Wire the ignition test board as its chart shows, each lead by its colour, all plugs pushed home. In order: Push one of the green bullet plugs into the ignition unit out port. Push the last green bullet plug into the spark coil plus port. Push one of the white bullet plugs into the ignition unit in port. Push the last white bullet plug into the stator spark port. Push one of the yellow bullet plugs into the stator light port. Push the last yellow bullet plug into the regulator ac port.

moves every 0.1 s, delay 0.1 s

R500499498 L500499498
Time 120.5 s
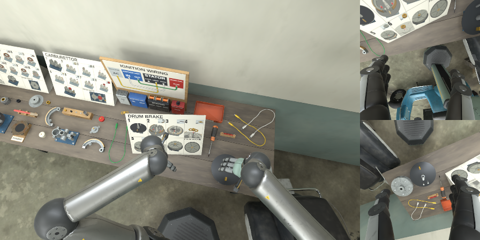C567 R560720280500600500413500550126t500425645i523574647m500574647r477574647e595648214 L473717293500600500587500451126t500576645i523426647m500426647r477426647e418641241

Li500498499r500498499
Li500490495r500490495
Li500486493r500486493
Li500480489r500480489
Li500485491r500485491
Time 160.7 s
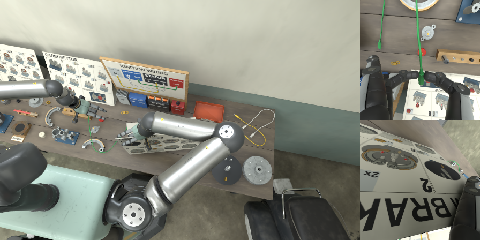C567 R446742334469593520413480455025t500478629i523598633m500521631r477603629e534647296 L369761372508599513403505523008t500516628i523411640m500491631r477423645e300655341

R500501508488505498500i500506492
R499502513489503499500i500503497m500499500
R498504517489501499500
R498505519489500498500m500499499e480497521
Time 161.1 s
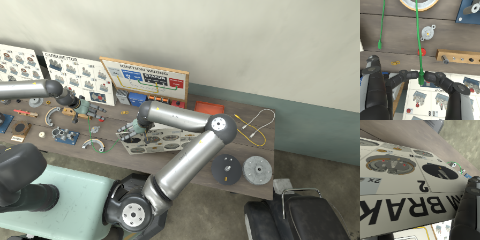C567 R446743338472596505409475465024t500478629i523600632m500520631r477603629e528645302 L369761371508599513403505523008t500516628i523411640m500491631r477423645e300655341

R497506520490500499500i500502498e476499522
R497507520490500499500
R498508519490500499500i500502498
R499508518491500499500i500505496
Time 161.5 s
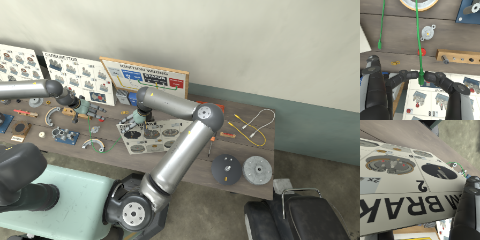C567 R445746348474596489409472470023t500478629i523598633m500519630r477603629e519645311 L369761371508599513403505523008t500516628i523411640m500491631r477423645e300655341

R498508516492500499500
R498507515492500499500
R499507513493500499500
R499506510495500499500i500502498
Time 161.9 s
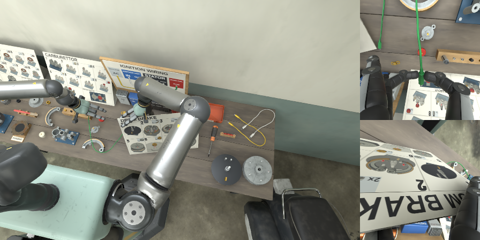C567 R444750355475594477409469474023t500478629i523601631m500519630r477603629e509648319 L369761371508599513403505523008t500516628i523411640m500491631r477423645e300655341

R500505507496500499500
R500503506497500500500
R500501503
hold
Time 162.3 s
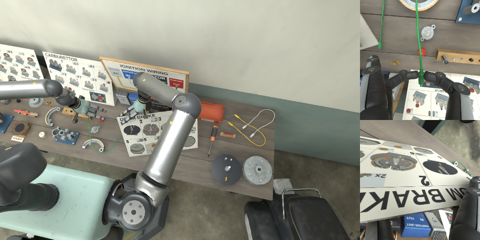C567 R444752358475593471409468475023t500478629i523601630m500520630r477603629e502650323 L369761371508599513403505523008t500516628i523411640m500491631r477423645e300655341

R501500499500500499500i500502498
hold
Ri500502497
hold
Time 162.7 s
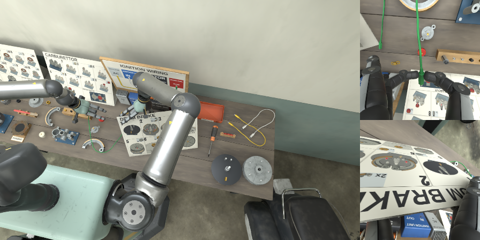C567 R444752358476593471408469475023t500478629i523602630m500520630r477603629e502650324 L369761371508599513403505523008t500516628i523411640m500491631r477423645e300655341

hold
R501497500i500503497
R501494501i500503496
R500490503i500504495
R499486504i500504495
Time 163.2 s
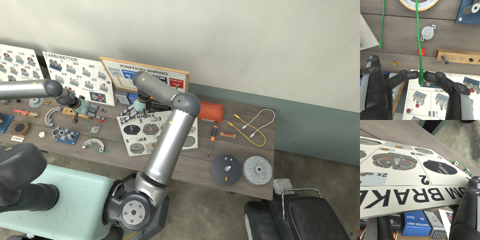C567 R444751359476593471408469475023t500478629i523601631m500520630r477603629e502649324 L369761371508599513403505523008t500516628i523411640m500491631r477423645e300655341

R499483506i500503497
R499483508i500502498
R499481509
R499478510501500501500
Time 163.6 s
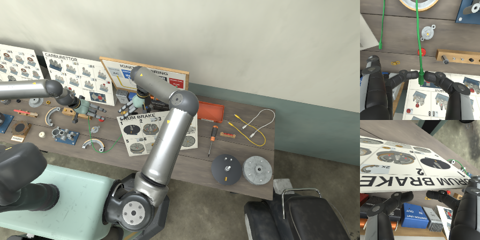C567 R443744362476593471408469475023t500478629i523600631m500520630r477603629e499646324 L369761371508599513403505523008t500516628i523411640m500491631r477423645e300655341

R500470510504500502500
R503463508508498502500e506477490
R509471502507490503500e505478490
R515484497505481504500e498484495
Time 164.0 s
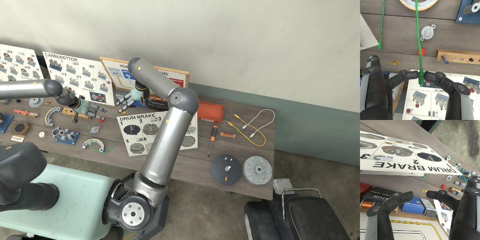C567 R443732367474594477409468472023t500478629i523600632m500520630r477603629e500639321 L369762372508599513403505523008t500516628i523411640m500491631r477423645e300655341

R517495495503476504500
R518498495502474503500
R518499495501475503500
R518498495500476503500
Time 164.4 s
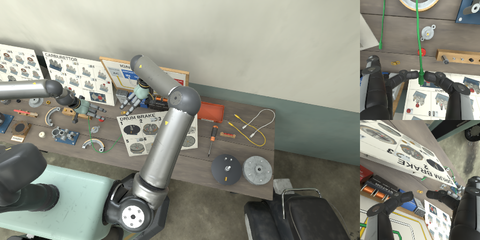C567 R450728366477594474426466443024t500478629i523600632m500520630r477603629e499632319 L369761371508599513403505523008t500516628i523411640m500491631r477423645e300655341

R518497494500475503500e487496504
R518498493500475503500e488499504
R519499494500475503500e487499505
R518498495500475503500e484496504
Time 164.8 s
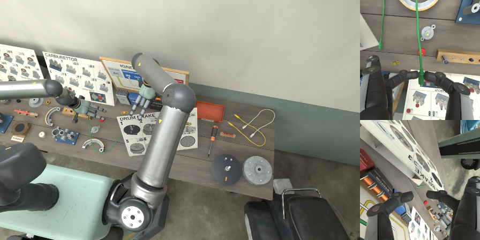C567 R458727364484593467453463420024t500478629i523600632m500520630r477603629e495629320 L369761371508599513403505523008t500516628i523411640m500491631r477423645e300655341

R518498495499475503500e483496504
R518499494499475503500e483498505
R517499494499476502500e484498504
R515501495499479502500e484497504
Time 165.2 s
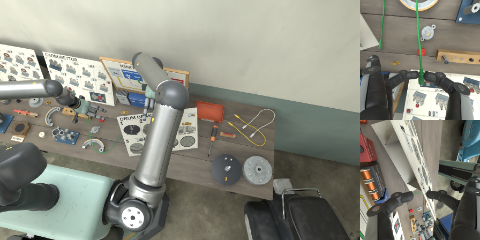C567 R466727362493592461488461409024t500478629i523600632m500520630r477603629e490627321 L369761371508599513403505523008t500516628i523411640m500491631r477423645e300655341

R511506496499485502500e488501505
R507510497499492501500e494508506
R504508497500496500500e497509505
hold
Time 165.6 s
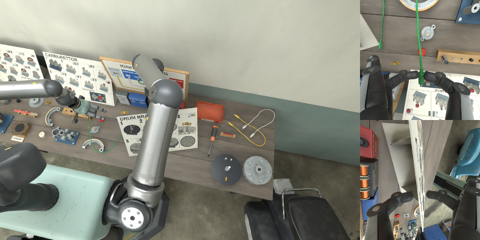C567 R471729361500591459511459409024t500478629i523600632m500520630r477603629e487627322 L369761371508599513403505523008t500516628i523411640m500491631r477423645e300655341

R500500498
hold
hold
hold
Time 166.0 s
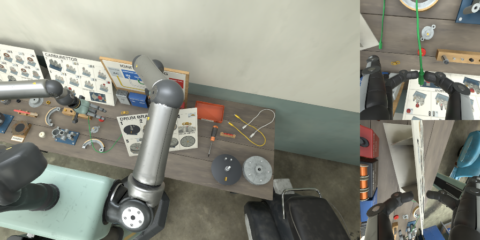C567 R471730361501591459512460409024t500478629i523600632m500520630r477603629e487628322 L369761371508599513403505523008t500516628i523411640m500491631r477423645e300655341

R501506496
R501512493
R501516490
R501518489e510515504
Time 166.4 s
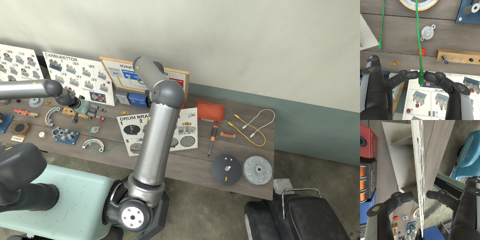C567 R471733360501591459512460409024t500478629i523600632m500520630r477603629e488629322 L369762371508599513403505523008t500516628i523411640m500491631r477423645e300655341

R501516491e509516504
R501512493e506513504
R500506495
R501502497
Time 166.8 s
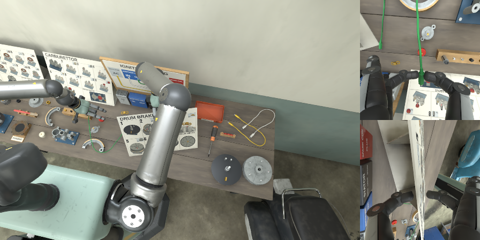C567 R471740357501591459512459409024t500478629i523600632m500520630r477603629e493634323 L369761371508599513403505523008t500516628i523411640m500491631r477423645e300655341

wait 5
R501499498
hold
hold
hold
Rt500503500m500497500
Rt500505500m500495500
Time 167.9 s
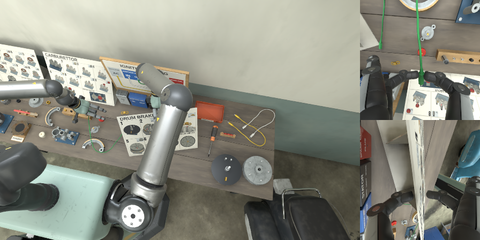C567 R471740356501591459512460409023t500478629i523600632m500519630r477603629e494635323 L369761371508599513403505523008t500516628i523411640m500491631r477423645e300655341

hold
Rt500504500m500495500
Rt500503500m500495500
Rt500503500m500495500
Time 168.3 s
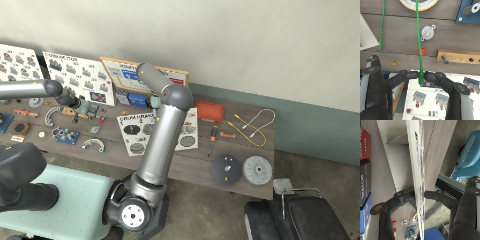C567 R471740356501591459512460409013t500483629i523600632m500514630r477603629e494635323 L369761371508599513403505523008t500516628i523411640m500491631r477423645e300655341

Rt500503500m500495500
Rt500504500m500495500
Rt500504500m500495500
Rt500504500m500495500
